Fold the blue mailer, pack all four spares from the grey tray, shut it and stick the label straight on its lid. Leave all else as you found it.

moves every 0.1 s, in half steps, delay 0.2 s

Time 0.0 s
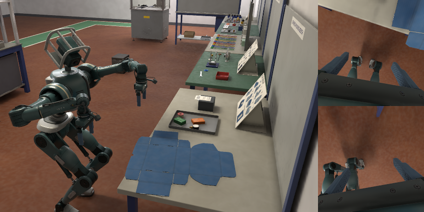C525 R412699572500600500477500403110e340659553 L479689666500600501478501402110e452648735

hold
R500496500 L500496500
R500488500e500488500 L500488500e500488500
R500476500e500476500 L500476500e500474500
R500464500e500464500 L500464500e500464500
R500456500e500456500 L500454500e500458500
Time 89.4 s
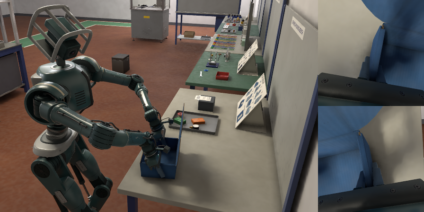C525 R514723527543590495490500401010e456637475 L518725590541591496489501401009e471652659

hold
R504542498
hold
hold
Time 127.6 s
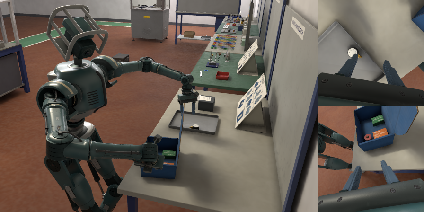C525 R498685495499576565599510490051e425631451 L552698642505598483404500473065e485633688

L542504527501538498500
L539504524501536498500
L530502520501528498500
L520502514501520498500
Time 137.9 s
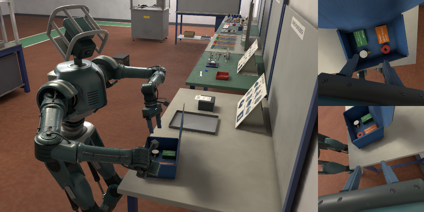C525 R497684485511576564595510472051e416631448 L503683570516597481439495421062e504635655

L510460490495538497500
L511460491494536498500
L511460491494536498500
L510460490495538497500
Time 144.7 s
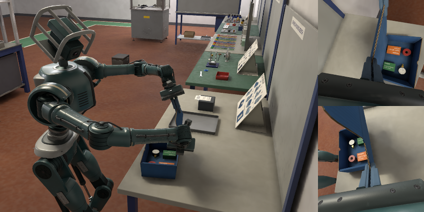C525 R530679517501576565599507490002e456631467 L530658565538580454412547509002e477630658

L488508504497498459500
L491510503496498461500
L491512503496498461500
L491514503497498462500
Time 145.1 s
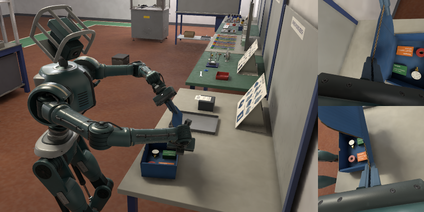C525 R530679517501576564599507490002e456631467 L527660566559565451429570508002e474635665

L491514503496496463500
L493516503496498463500
L495518504496498463500
L498520503496498463500
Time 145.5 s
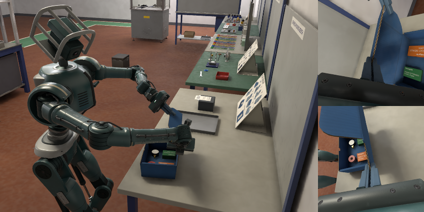C525 R530679517501576564599507490002e456631467 L525663566574544450451587505002e470644667

L499522504496498463500
L501522503497496466500e478550500
L502522504497496466500e478546497
L502522504498496472500
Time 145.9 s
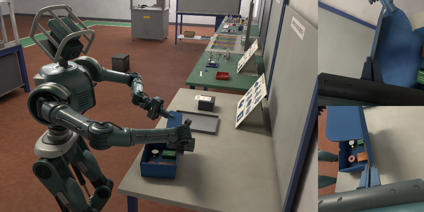C525 R530679517501576565599507490002e456632467 L523666566583519448479598502002e465656668

L502520504498496479500
hold
hold
L505506503501496513500
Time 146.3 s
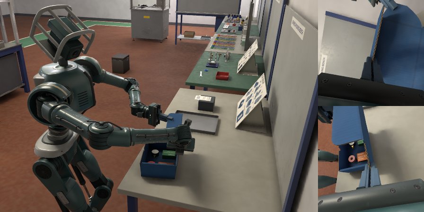C525 R530679517501576565599507490002e456631467 L523669566585500448500600500002e461662668

L505502503502496521500
L505498503503496531500
L502496504502496536500
L502498504502498533500
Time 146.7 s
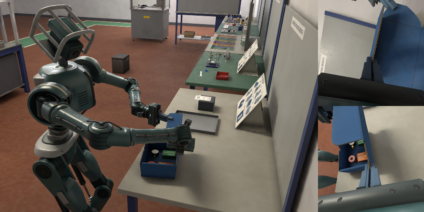C525 R530679517501576565599508490002e456631468 L523668566585508448491600501002e464658668

L501500503502498526515
L501500503502498521511
L501496503501498516511
L495486507500498517500
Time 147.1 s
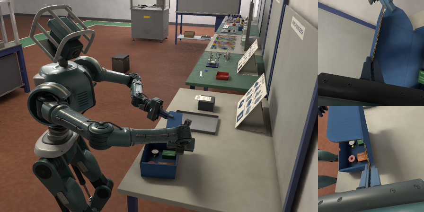C525 R530679517500576565599508491002e456631467 L523666566582526449471596503013e467651668

L487480513501500523514
L475470529503500524500
L470466550502500521500
L481474574500500514500
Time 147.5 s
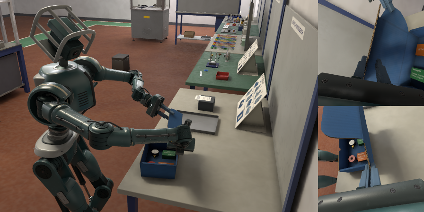C525 R530679517500576565599508490002e456631468 L522663568577539450458590504027e467644671

L497484593502500508518e441460576
L511492597501500506500e432464575
L515498588500502507500e433468566
L518504566497502515500
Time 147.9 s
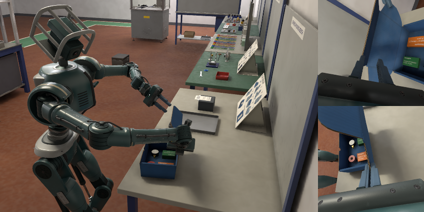C525 R530679517500576565599508490002e456631468 L519658585574546451449586505041e456636686

L519508542497502525500
L520510524497504532500
L521514515495504535500
L520514509495504535500
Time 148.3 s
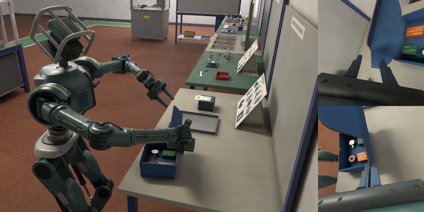C525 R530679517500576565599508490002e456632467 L522659598566555449438578504045e450631691

L520514509497504537500
L520512509496506538500
L520512509496506538500
L520514509496504538500
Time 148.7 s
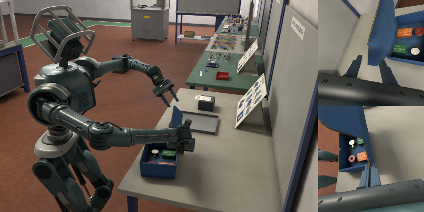C525 R530679517500576565599508490002e456632468 L527662600547569445419559504045e455629688

L520514509495504535500
L519512511495504535500e530498470
L519514511496504538500e535494463
L520514509497504537500e535498459
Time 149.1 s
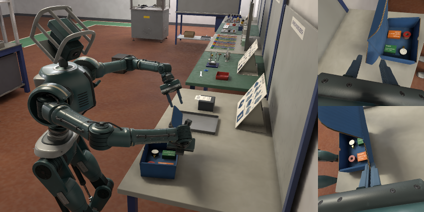C525 R530679517500576565599508490002e456632468 L532665602525577441406535506045e461630682

L520514509497504537500
L520512509495504535500
L518516505495504533500
L512526493497502525500
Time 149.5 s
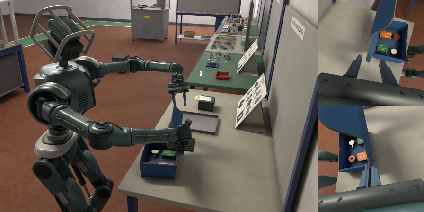C525 R530679517500576565599508490002e456632468 L536667604501579438401508508045e470630672

L504534481500502514495
L499542470500500507500
L495544465501500503491
L495536472
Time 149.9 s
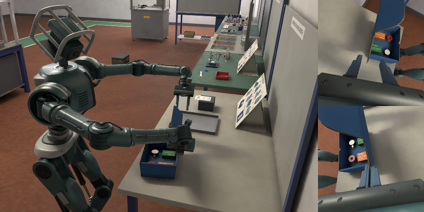C525 R530679517500576565599508490002e456632468 L538673602488576436401492510041e474633663

L496522481
L497512491
L499504497
hold
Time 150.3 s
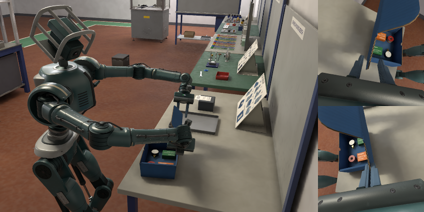C525 R530679517500576565599508490002e456632468 L537680597487576437401491510036e475636662

L502500501498498499464
hold
L499500502500500500500
hold
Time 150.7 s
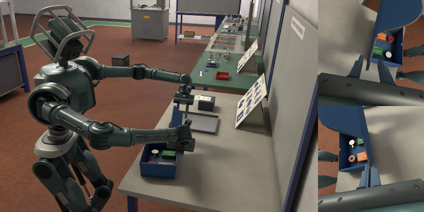C525 R530679517500576565599508490002e456632468 L537680597488576436401492509036e475636662

hold
hold
hold
hold
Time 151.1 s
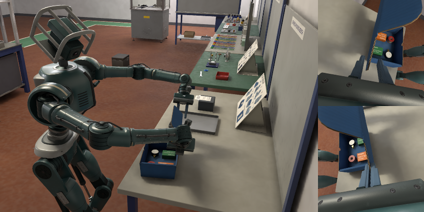C525 R530679517500576565599508490002e456632468 L537680597488576436401492510023e475636662

hold
hold
hold
hold
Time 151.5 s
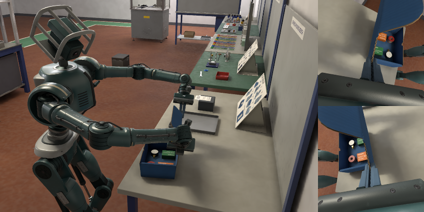C525 R530679517500576565599508490002e456632468 L537680597487576436401492510002e475636662

hold
hold
L501498498
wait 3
R496498502500510500500 L498498499501490498500
R492498502497522501500 L494498498501480498500
R488498504497530501500e467484460 L487498498503470499500e477492545
R487498505497534501500 L484498499503464499500e474486548
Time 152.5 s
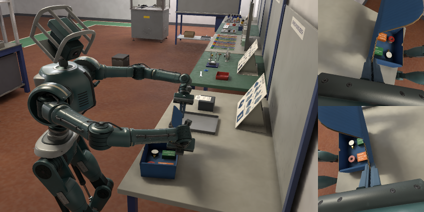C525 R530679517504577564599508485002e453631464 L537680596491576436400492505002e473636665

R485498507497538501500 L484498499503462499500
R483498508497538501500 L485498497503462499500
R483498508498538499500 L483498496501462498500
R484498509498538499500 L483498496502462497500
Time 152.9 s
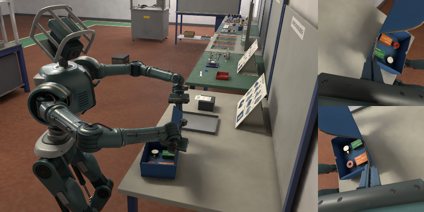C525 R527679518521578559591506460002e445627456 L533680596508578438403493479002e467634675

R484500509497538498500 L483498493502462497500
R483500510497538498500 L483500493502462497500
R483502510498538496500e489466495 L483502493501462496500
R485502511499536497500e492470497 L483502493501462496500e492486509
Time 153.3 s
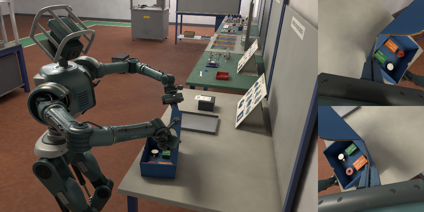C525 R523678520539578549576503435002e440623451 L530680595528578444413496452002e462631681

R484502513499536497500e497486498 L484502491501462496500e499488502
R484502513499538497500e503492502 L484502491501462496500
R487506513499538497500e512496511 L485506490499462494500
R491506513501536496500 L488506489498464496500
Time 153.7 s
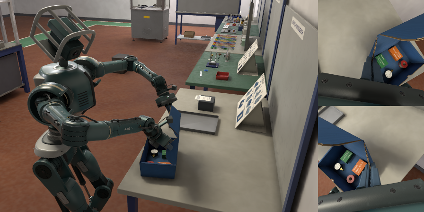C525 R520678522554577536556500417002e439618451 L526680594546577455430500429002e462629682

R491504513501538496500 L491504489498462496500
R491504513501538496500 L491502489498462496500
R493504514501538496500 L491504489496462495500e523510470
R495504514503538495500 L491504489496462495500
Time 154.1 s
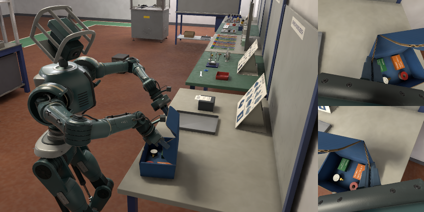C525 R517679525565574519530498405002e443620454 L523680591559574469452501412002e465632678

R495504514503538495500 L491504489495462494500
R494506513503538495500 L489506488495464494500
R492508512503534492500 L488508489496466492500
R489510509502530489500e531516536 L487510491496470488500
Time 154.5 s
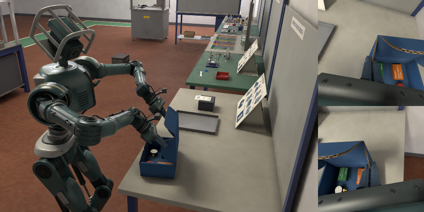C525 R516679528571570501502499400002e451624461 L521681589569571486479501402002e471636669

R481516506502520480500e520522524 L481516496495480479500e510516478
R473522504500510471500 L473522501494492469500e497532493
R468526500498504467500 L469526506497498466500
R468530500497502466500 L469530506496498463500
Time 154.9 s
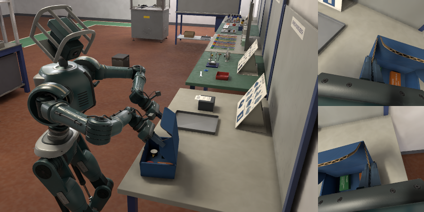C525 R513681530580559488484501401002e455629466 L517683587580560496497499400002e473641664

R471532500497500466500 L474532506496498463500
R473532501499500466500e504552522 L475534505498498464500
R478530500500502471500 L481530504498498472500
R483524500500502478500e497546515 L485524504497498476500
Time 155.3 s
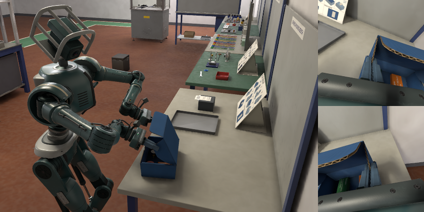C525 R506687531593534487485502401002e456640470 L511688587594535495496496400002e470652662

R491516499501500488500e493530503 L492516504499498487500
R497508498501500498500e495510497 L493506503499498497514
L486500503501498503512
L474496502e502500497
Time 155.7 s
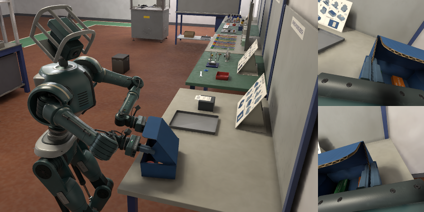C525 R503691531597519486485504401002e456647472 L508692588598520494495495400002e469656660

L460492502e501504496
L454490503e498508496
R498506499500500500500e495508497 L468494505502506501500
R498508499499500497500e491518496 L487498508502514501500
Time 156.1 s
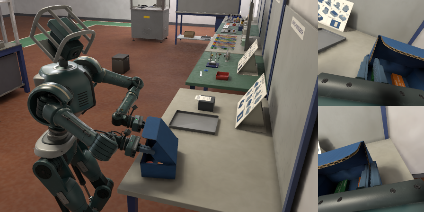C525 R503691531597520486485504401002e456646472 L501691588598521495496495400014e469657660

R496512499499500494500e488526497 L495500514502524504500
R494514498498498489500e488528499 L495500518503532507500
R494518498496498488500e489530502 L494500523504536508500
R494516498498498489500e487530501 L493500522504538508500e447446588
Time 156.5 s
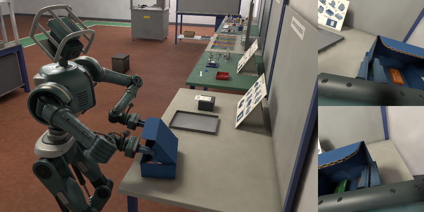C525 R503692531598515486486504401002e454651472 L498690591596523483483496402014e466651670

R494516498498500489500e486530503 L493498522504538508500e432454589
R494516498498500489500e486530503 L493498522504538508500e421458584
R496514499498498492500e487524501 L494498520506536509500e420460571
R498510499499498494500e487518498 L494496520508536510510e427458557
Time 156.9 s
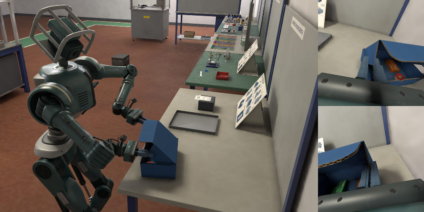C525 R501695531599504488488503401002e451658472 L496690595586530458457497410014e453640688

R498506499 L495488514511534512500
L498482511516530516514
L497476505519526515500e471460517
Re498500496 L496474502519524515507e483460510
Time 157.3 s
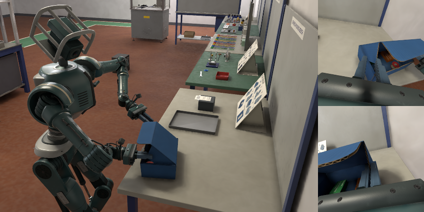C525 R501696531599499489489502401002e450660472 L495688599570540441436499423028e440631697

Re498500496 L499476502517522514500e496454502
L500476500517522514500e505446496
L499478502517522514507e512436489
L499480502516520511500e516432484
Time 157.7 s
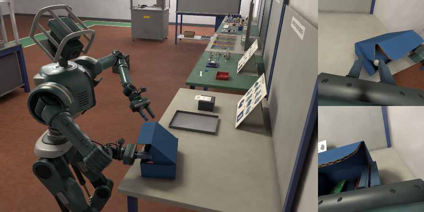C525 R501696531599499489489502401002e450660472 L495683600554555436424500435039e438621698

L501480503515516510500e510446485
L501482503515516510508e508462488
L501482503516518511500e509468487
L499478497518522512500e515474486
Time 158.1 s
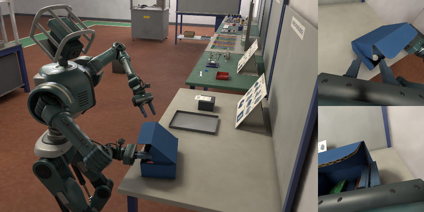C525 R501696531599499489489502401002e450660472 L495679601541566437416500446050e440610696

L498482489518526512509e524488483
L498486474519530508500e540490474
L498492460518532505510e554494464
L500496451518534502500e561496454
